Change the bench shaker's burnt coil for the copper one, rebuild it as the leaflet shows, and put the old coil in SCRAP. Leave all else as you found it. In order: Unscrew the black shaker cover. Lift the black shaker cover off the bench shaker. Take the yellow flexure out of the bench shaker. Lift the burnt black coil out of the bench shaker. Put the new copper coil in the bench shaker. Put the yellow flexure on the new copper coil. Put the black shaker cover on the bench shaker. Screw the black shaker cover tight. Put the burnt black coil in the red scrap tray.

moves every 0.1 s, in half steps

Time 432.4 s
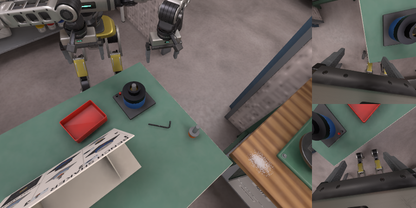C561 R442647378500600500403500474110e372609381 L516653390500600500403500474110e541610457

hold
R500496500 L500496500
R500484500e500484500 L500484500e500484500
R500466500e500466500 L500466500e500466500
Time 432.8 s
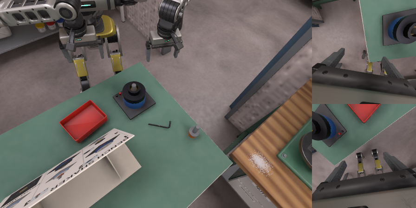C561 R442645378500600500403500474110e372608381 L516651390500600500403500474110e541609457

R500454500e500456500 L500454500e500456500
R500448500e502452502 L500446500e498454500
R500452500e500456502 L500452500e498456500
R500462500e500462500 L500462500e500462500
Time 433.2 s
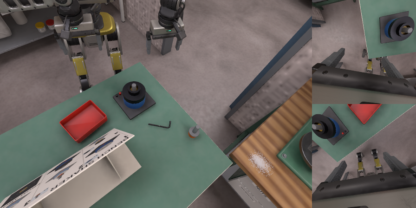C561 R442634378500600500403500474110e372598382 L516640390500600500403500474110e540599457

R500464500e500464500 L500464500e500464500
R500464500e500464500 L500464500e500464500
R500464500e500464500 L500464500e500464500
R500466500e500464498 L500466500e502464500
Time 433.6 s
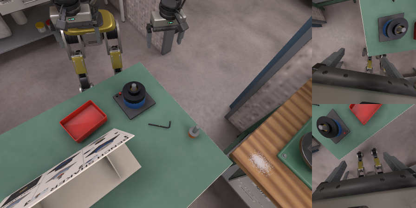C561 R442626378500600500403500474110e372589382 L516632390500600500403500474110e540591457

R500476500e498466496 L500476500e502466502
R500490500
hold
hold
